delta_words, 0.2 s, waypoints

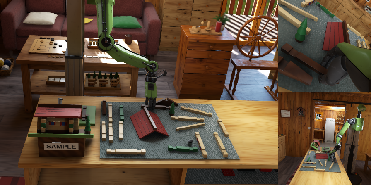R 149 1011 1668, -1 99 12, 1 12 -99, 25, tips 15 27 124, 24 67 126, 6 66 125, -10 40 66. Base. Camera 1036, 4 49 87, 100 -8 0

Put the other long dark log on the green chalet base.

R down 2 tipaway 0 close 9t500504500i500494500m500497500r500500499 B500500500
